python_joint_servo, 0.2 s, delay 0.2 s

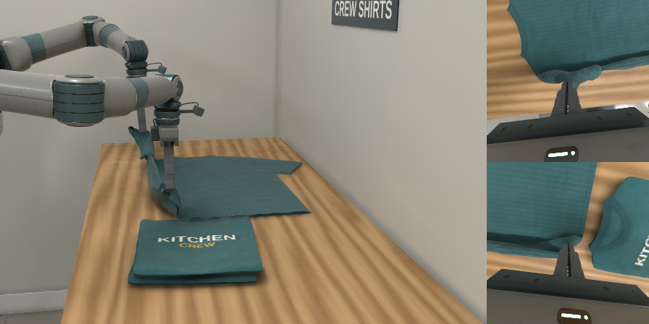R joints 88 43 -92 103 -92 87 -119, 605 -227 94, 0 0 -100, 1 -100 0, 3. L joints 108 48 -108 119 -85 79 -111, 540 242 153, 6 0 -100, 1 -100 0, 3. Torso joints 686. Base. Camera 535 -1786 564, 17 95 -26, 99 -17 0
right.servo_j([1.542, 0.743, -1.600, 1.805, -1.610, 1.525, -2.084])
right.gripper.move(0.003)
left.servo_j([1.883, 0.840, -1.890, 2.074, -1.484, 1.380, -1.937])
left.gripper.move(0.003)
torso.move(0.686)
base.move(0.000, 0.000, 0.000)

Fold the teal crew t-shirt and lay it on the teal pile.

right.servo_j([1.533, 0.790, -1.600, 1.934, -1.619, 1.526, -2.002])
right.gripper.move(0.000)
left.servo_j([1.879, 0.839, -1.892, 2.075, -1.490, 1.376, -1.934])
torso.move(0.689)
base.move(0.028, 0.001, -0.001)
